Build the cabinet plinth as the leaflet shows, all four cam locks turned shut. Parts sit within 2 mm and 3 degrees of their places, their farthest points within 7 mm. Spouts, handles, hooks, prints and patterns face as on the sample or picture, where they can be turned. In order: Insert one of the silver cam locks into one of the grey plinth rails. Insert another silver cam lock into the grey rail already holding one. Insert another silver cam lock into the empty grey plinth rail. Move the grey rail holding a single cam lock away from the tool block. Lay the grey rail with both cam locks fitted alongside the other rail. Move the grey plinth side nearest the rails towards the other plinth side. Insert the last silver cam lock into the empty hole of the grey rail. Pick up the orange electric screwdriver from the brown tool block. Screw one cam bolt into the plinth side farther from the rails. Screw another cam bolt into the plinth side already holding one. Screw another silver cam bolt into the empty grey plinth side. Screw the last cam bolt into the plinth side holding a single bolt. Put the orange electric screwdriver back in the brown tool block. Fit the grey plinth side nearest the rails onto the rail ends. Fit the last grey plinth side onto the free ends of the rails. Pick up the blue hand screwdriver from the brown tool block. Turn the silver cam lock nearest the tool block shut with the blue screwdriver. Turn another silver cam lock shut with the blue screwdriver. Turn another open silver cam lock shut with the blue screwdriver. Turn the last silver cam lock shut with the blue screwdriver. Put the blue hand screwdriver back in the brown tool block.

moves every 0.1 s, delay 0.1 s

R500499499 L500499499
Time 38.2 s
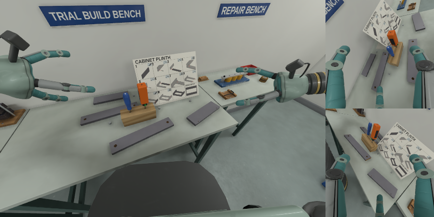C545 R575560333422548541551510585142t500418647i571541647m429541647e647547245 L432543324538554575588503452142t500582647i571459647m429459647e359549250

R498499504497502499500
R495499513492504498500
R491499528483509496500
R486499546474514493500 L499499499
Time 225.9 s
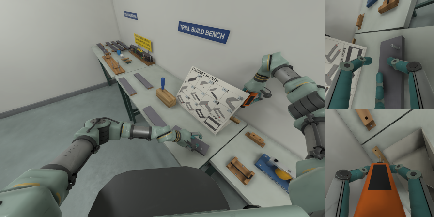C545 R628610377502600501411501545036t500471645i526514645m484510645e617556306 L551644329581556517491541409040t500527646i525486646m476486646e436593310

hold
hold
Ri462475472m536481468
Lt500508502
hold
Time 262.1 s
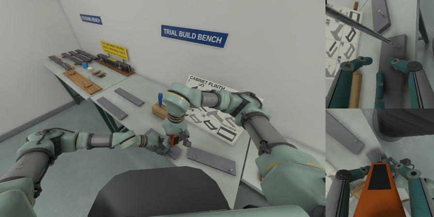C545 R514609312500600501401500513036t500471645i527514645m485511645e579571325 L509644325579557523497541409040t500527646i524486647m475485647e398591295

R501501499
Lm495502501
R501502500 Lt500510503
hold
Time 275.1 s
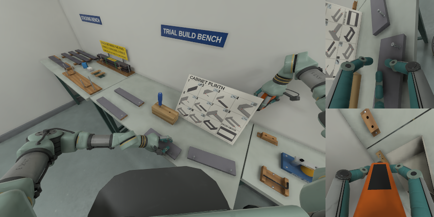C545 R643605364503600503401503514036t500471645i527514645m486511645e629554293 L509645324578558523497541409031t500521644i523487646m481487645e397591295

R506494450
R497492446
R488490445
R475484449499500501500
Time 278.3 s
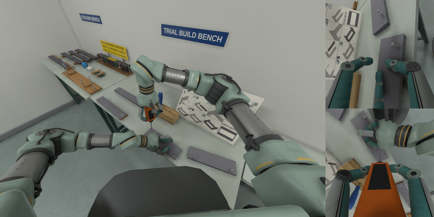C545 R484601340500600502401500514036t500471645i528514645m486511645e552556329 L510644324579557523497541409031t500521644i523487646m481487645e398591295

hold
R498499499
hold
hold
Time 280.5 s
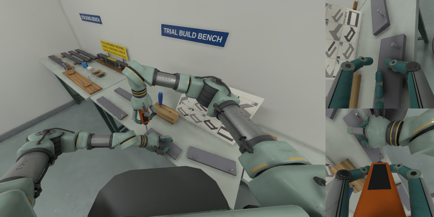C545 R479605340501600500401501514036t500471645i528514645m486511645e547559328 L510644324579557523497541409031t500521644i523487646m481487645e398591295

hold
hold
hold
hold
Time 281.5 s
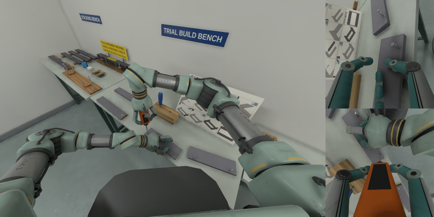C545 R479607340501600500401501514036t500471645i528514645m486511645e547560328 L510644324579557523497541409031t500521644i523487646m481487645e398591295

R501501500
R501501499
R501501499
R501502499
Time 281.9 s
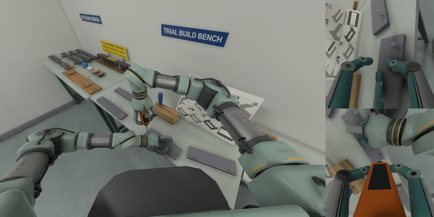C545 R479608340501600500401501514036t500471645i528514645m486511645e547560328 L510644324579557523497541409031t500521644i523487646m481487645e398591295

hold
hold
R501503499
hold
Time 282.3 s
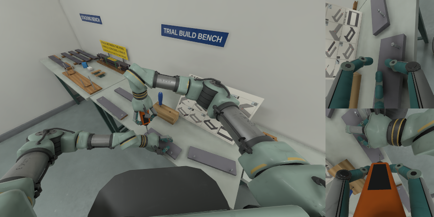C545 R479608340501600500401500514036t500471645i528514645m486511645e547561329 L510644325579557523497541409031t500521644i523487646m481487645e398591295

hold
Ri460475471m535481469
hold
R501502500
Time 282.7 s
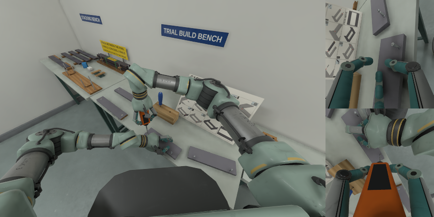C545 R479608340500600500401500514036t500471645i528514645m486511645e547561329 L510644325579557523497541409031t500521644i523487646m481487645e398591295

hold
hold
R502502499
hold
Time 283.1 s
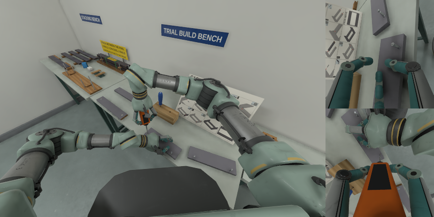C545 R479608340500600500401500514036t500471645i528514645m486511645e547561329 L510644325579557523497541409031t500521644i523487646m481487645e398591295

hold
hold
hold
R501499499501500499500
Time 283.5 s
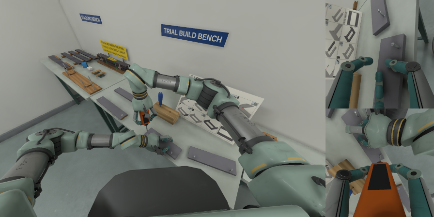C545 R479608340500600500401500514036t500471645i528514645m486511645e547561329 L510644325579557523497541409031t500521644i523487646m481487645e398591295

R501495499
R501492499
R501489498501500500500
R501490498
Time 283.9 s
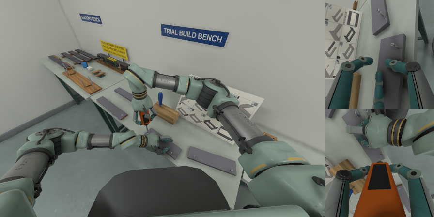C545 R479607340501600501401501514036t500471645i528514645m486511645e547559328 L510644324579557523497541409031t500521644i523487646m481487645e398591295

hold
hold
hold
hold
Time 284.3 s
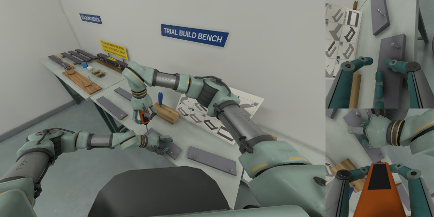C545 R479605340501600502401501514036t500471645i528514645m486511645e547558328 L510644324579557523497541409031t500521644i523487646m481487645e398591295

R501499499
R501500499
R500502498
R500502498
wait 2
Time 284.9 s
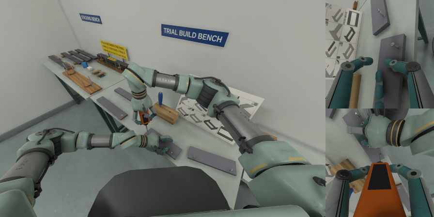C545 R479606340501600501401501514036t500471645i528514645m486511645e547559328 L510644324579557523497541409031t500521644i523487646m481487645e398591295

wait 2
R501500499
R501501499
R501502499
R501501500
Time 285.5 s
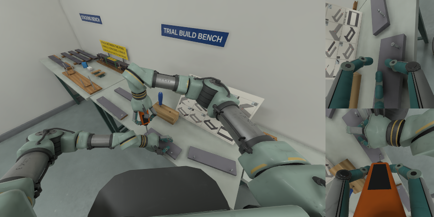C545 R479607339501600501401501514036t500471645i528514645m486511645e547560328 L510644324579557523497541409031t500521644i523487646m481487645e398591295

R501501500
R501501500
R501501499
R501502499
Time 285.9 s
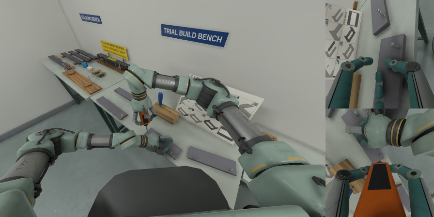C545 R479608340501600502401501514036t500471645i528514645m486511645e547560328 L510644324579557523497541409031t500521644i523487646m481487645e398591295

hold
hold
R502503499
hold
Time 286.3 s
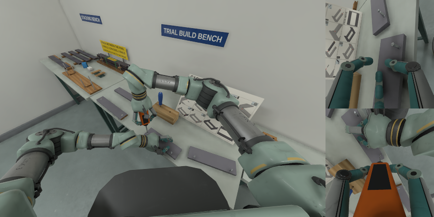C545 R479608340501600501401501514036t500471645i528514645m486511645e547560329 L510644325579557523497541409031t500521644i523487646m481487645e398591295

hold
hold
hold
R501502500
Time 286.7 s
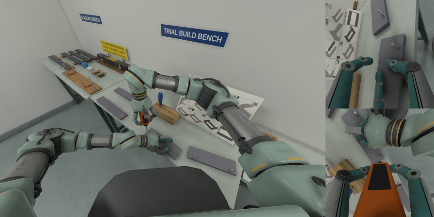C545 R479608340501600501401501514036t500471645i528514645m486511645e547560329 L510644325579557523497541409031t500521644i523487646m481487645e398591295

hold
hold
hold
hold
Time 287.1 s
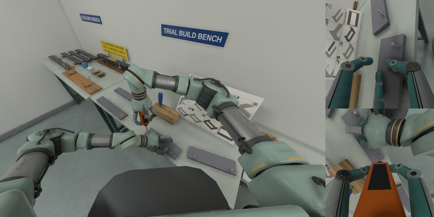C545 R479608340501600501401501514036t500471645i528514645m486511645e547560329 L510644325579557523497541409031t500521644i523487646m481487645e398591295

R502499499
R503496500500500500500
R503492500
R503490500
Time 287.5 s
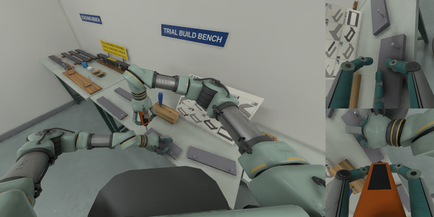C545 R479608340501600501401501514036t500471645i528514645m486511645e547560329 L510644325579557523497541409031t500521644i523487646m481487645e398591295

R502490499
R502493499
hold
hold
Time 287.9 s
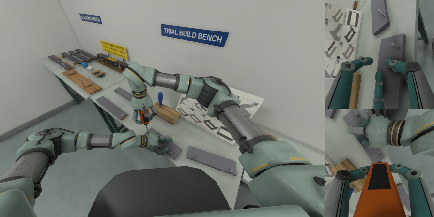C545 R479606340501600501401501514036t500471645i528514645m486511645e547559328 L510644324579557523497541409031t500521644i523487646m481487645e398591295

hold
R501499499
R500501498
R500502498
R500502497
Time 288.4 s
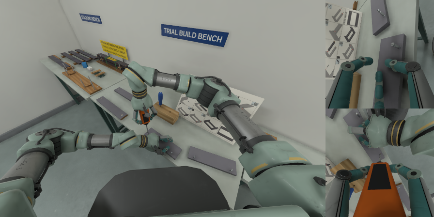C545 R479606340501600501401501514036t500471645i528514645m486511645e547559328 L510644324579557523497541409031t500521644i523487646m481487645e398591295

hold
hold
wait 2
R501500499
R501501499
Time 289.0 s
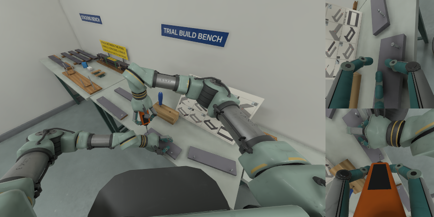C545 R479607339501600501401501514036t500471645i528514645m486511645e547559328 L510644324579557523497541409031t500521644i523487646m481487645e398591295

R501502500
R501501500
R501501500
R501501499
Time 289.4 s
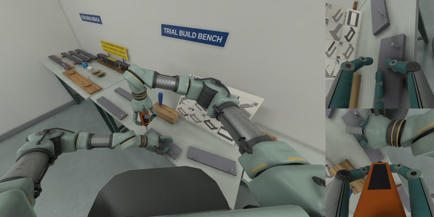C545 R479608339501600501401501514036t500471645i528514645m486511645e547560328 L510644324579557523497541409031t500521644i523487646m481487645e398591295

R501502499
hold
R501502499
hold
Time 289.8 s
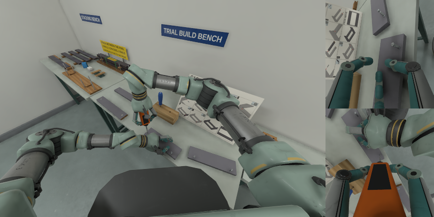C545 R479608340501600501401501514036t500471645i528514645m486511645e547560329 L510644325579557523497541409031t500521644i523487646m481487645e398591295

R501503499
hold
hold
hold
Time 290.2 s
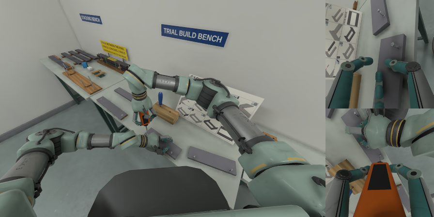C545 R479608340501600501401501514036t500471645i528514645m486511645e547560329 L510644325579557523497541409031t500521644i523487646m481487645e398591295

R502502500
R502502500500500500500
hold
hold
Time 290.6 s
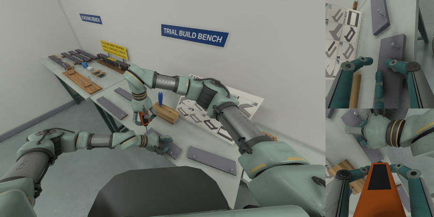C545 R479608340501600501401501514036t500471645i528514645m486511645e547560329 L510644325579557523497541409031t500521644i523487646m481487645e398591295

hold
R502499500
R502496500
R502492501
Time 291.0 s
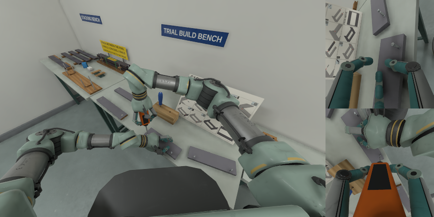C545 R479608340501600501401500514036t500471645i528514645m486511645e547560329 L510644325579557523497541409031t500521644i523487646m481487645e398591295

R502490501
R502490500
hold
hold
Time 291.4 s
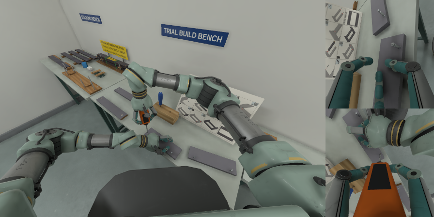C545 R479606340501600501401501514036t500471645i528514645m486511645e547559328 L510644324579557523497541409031t500521644i523487646m481487645e398591295

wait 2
R501499500
R500500500
R500501500
R500502499
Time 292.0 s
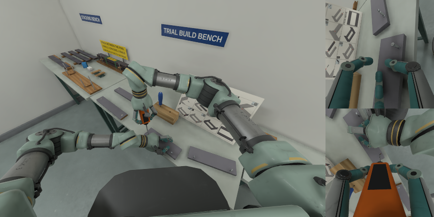C545 R479606340501600501401501514036t500471645i528514645m486511645e547559328 L510644324579557523497541409031t500521644i523487646m481487645e398591295

hold
hold
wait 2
R501499499
R501501499
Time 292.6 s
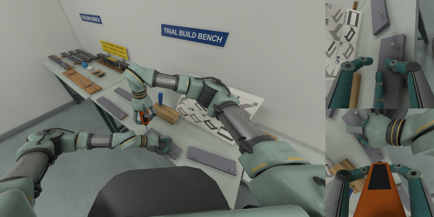C545 R479607340501600501401501514036t500471645i528514645m486511645e547559328 L510644324579557523497541409031t500521644i523487646m481487645e398591295

R501502500
hold
R501501499
R501501499
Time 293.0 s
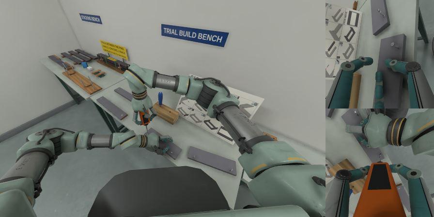C545 R479608340501600501401501514036t500471645i528514645m486511645e547560328 L510644324579557523497541409031t500521644i523487646m481487645e398591295

hold
R501502499i460476470
hold
R501503499
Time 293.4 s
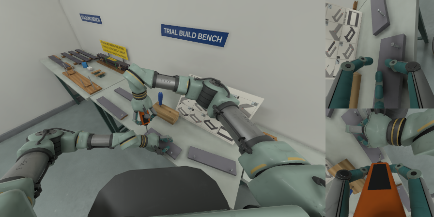C545 R479608340501600501401501514036t500471645i528514645m486511645e547560329 L510644325579557523497541409031t500521644i523487646m481487645e398591295

hold
hold
hold
hold
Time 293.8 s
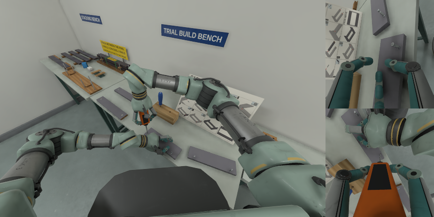C545 R479608340501600501401500514036t500471645i528514645m486511645e547560329 L510644325579557523497541409031t500521644i523487646m481487645e398591295

hold
hold
hold
hold
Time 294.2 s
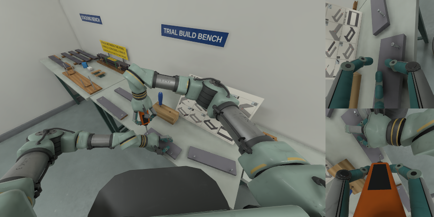C545 R479608340501600501401500514036t500471645i528514645m486511645e547560329 L510644325579557523497541409031t500521644i523487646m481487645e398591295

hold
hold
R502499500
R503496499500501500500
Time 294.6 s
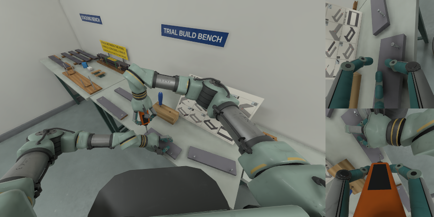C545 R479608340501600501401500514036t500471645i528514645m486511645e547560329 L510644325579557523497541409031t500521644i523487646m481487645e398591295

R503492499
R503490499
R502490499
R502493499
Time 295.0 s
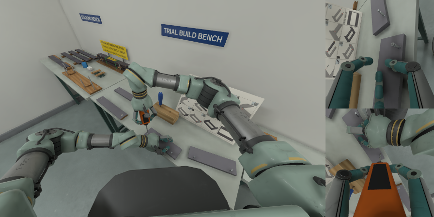C545 R479606340501600501401501515036t500471645i528514645m486511645e547559328 L510644324579557523497541409031t500521644i523487646m481487645e398591295

hold
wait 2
R501499499
R501500499
R501502499
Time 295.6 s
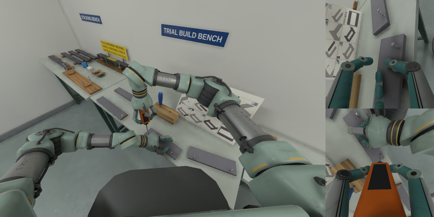C545 R479605340501600501401501515036t500471645i528514645m486511645e547558329 L510644324579557523497541409031t500521644i523487646m481487645e398591295

R501502499
hold
hold
hold
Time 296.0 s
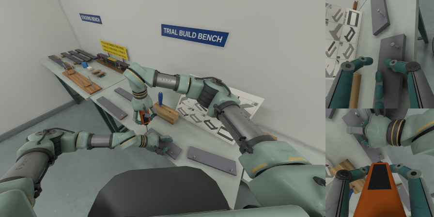C545 R479607340501600501401501515036t500471645i528514645m486511645e547559328 L510644324579557523497541409031t500521644i523487646m481487645e398591295

hold
R501500499
R501501499
R502502499
R502501499
